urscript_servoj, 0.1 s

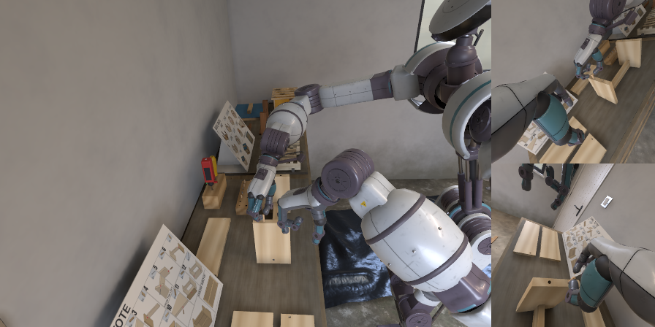R joints 86 26 -84 104 62 -47 19, 634 173 1040, 6 14 -99, 45 88 16, 8, tips 24 38 133, 27 78 135, 9 54 93. L joints 23 58 7 131 69 -88 9, 517 353 1136, 0 0 -100, -89 45 0, 41, tips 22 -16 154, 22 -100 155, 9 -54 93. Torso joints 545. Base. Camera 531 980 1704, 15 -86 -49, -99 -12 -9
servoj([1.5017, 0.4602, -1.4728, 1.8168, 1.0901, -0.8267, 0.3255]) # right
rq_move(239) # right
set_thumb([0.024, 0.038, 0.133]) # right
set_index([0.027, 0.078, 0.135]) # right
set_middle([0.009, 0.054, 0.093]) # right
servoj([0.4051, 1.0104, 0.1267, 2.2793, 1.2047, -1.5322, 0.1523]) # left
rq_move(167) # left
set_thumb([0.022, -0.016, 0.154]) # left
set_index([0.022, -0.100, 0.155]) # left
set_middle([0.009, -0.054, 0.093]) # left
set_torso([0.545])
set_base([0.000, 0.000, 0.0000])

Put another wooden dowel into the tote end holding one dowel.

servoj([1.5248, 0.4611, -1.4561, 1.8270, 1.1170, -0.8510, 0.3265]) # right
set_middle([0.009, 0.054, 0.092]) # right
set_thumb([0.022, -0.015, 0.154]) # left
set_base([0.000, 0.000, 0.0001])
